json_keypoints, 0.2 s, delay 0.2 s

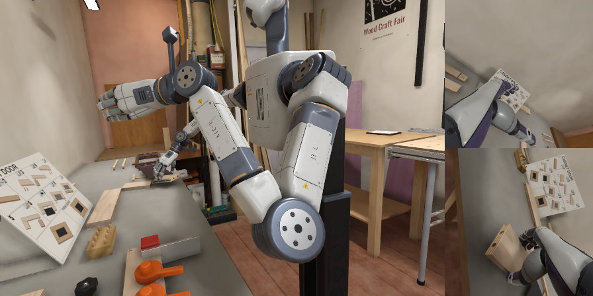R 446 -526 43, 25 -24 -94, 70 72 1, 71, tips 15 5 125, 22 93 126, 3 89 125, -13 88 122, -27 90 109. L 505 55 428, 26 -96 -4, -95 -26 15, 96, tips 15 12 123, 21 -106 124, 4 -106 125, -13 -107 122, -28 -104 102. Base. Camera 428 682 386, -24 -95 -18, -96 26 -8
{"right": {"points": [416.2, -497.2, 155.1, 414.5, -558.3, 42.3, 478.0, -493.0, 42.8], "thumb": [14.9, 5.1, 124.6], "index": [21.5, 93.1, 125.7], "middle": [3.4, 89.3, 124.8], "ring": [-12.7, 87.8, 121.5], "little": [-27.1, 89.7, 108.7]}, "left": {"points": [474.2, 170.5, 433.3, 450.1, 39.5, 436.9, 560.7, 70.0, 419.9], "thumb": [15.0, 12.0, 123.1], "index": [21.1, -105.6, 124.2], "middle": [4.0, -106.2, 125.3], "ring": [-12.6, -106.9, 121.5], "little": [-28.1, -104.4, 102.2]}, "base": [0.0, 0.0, 0.000]}

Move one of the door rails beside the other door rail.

{"right": {"points": [416.5, -502.8, 128.9, 419.2, -558.8, 16.2, 472.4, -504.3, 16.1], "thumb": [15.9, 17.8, 124.1], "index": [20.9, 84.3, 125.6], "middle": [4.2, 86.2, 124.6], "ring": [-12.6, 88.0, 121.5], "little": [-27.1, 89.6, 108.8]}, "left": {"points": [474.6, 170.5, 433.2, 450.4, 39.4, 436.8, 561.0, 70.0, 419.7]}, "base": [0.0, 0.2, 0.000]}
